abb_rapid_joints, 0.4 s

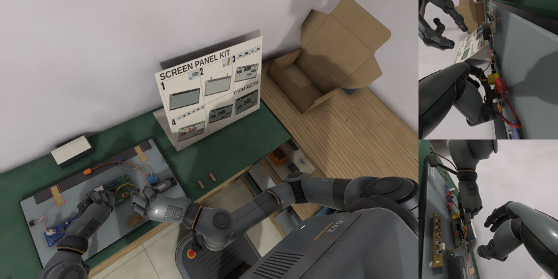R joints 19 12 -76 110 -49 -55 37, 409 189 111, 76 13 -63, 34 75 57, 42, tips 16 18 124, 26 76 124, 6 76 125, -13 41 66. L joints -23 42 11 121 99 -42 -118, 502 316 46, 86 -6 -50, -6 98 -21, 9, tips 17 -28 108, 25 -61 109, 6 -45 64, -14 -43 57. Torso joints 618. Base. Camera 280 196 733, 27 -38 -89, -54 -82 18
T_ROB_R: MoveAbsJ [18.7,12.2,-75.9,109.9,-49.2,-54.6,37.1], vmax, fine, tool0;
T_ROB_R: g_MoveTo 41.9;
T_ROB_R: Set_thumb [16.4,17.7,123.9];
T_ROB_R: Set_index [26.2,76.3,124.5];
T_ROB_R: Set_middle [5.6,76.0,124.9];
T_ROB_R: Set_ring [-13.2,40.7,66.3];
T_ROB_L: MoveAbsJ [-23.1,41.5,11.0,121.3,99.2,-42.1,-117.9], vmax, fine, tool0;
T_ROB_L: g_MoveTo 8.5;
T_ROB_L: Set_thumb [17.3,-28.1,108.1];
T_ROB_L: Set_index [25.2,-61.1,109.0];
T_ROB_L: Set_middle [5.6,-45.1,64.2];
T_ROB_L: Set_ring [-13.5,-42.7,57.2];
Set_torso [618.1];
Set_base [0.0,0.0,0.0];

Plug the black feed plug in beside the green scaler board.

T_ROB_R: MoveAbsJ [18.7,12.1,-75.8,109.8,-49.2,-54.6,37.1], vmax, fine, tool0;
T_ROB_R: g_MoveTo 41.3;
T_ROB_R: Set_index [26.1,75.7,125.3];
T_ROB_R: Set_middle [5.6,75.5,124.8];
T_ROB_R: Set_ring [-13.4,40.8,65.8];
T_ROB_L: MoveAbsJ [-23.1,41.0,10.9,120.6,99.6,-42.3,-119.0], vmax, fine, tool0;
T_ROB_L: g_MoveTo 0.0;
T_ROB_L: Set_thumb [17.6,-32.1,106.9];
T_ROB_L: Set_index [25.2,-57.9,107.7];
T_ROB_L: Set_middle [5.6,-43.8,66.7];
T_ROB_L: Set_ring [-13.4,-41.9,60.4];
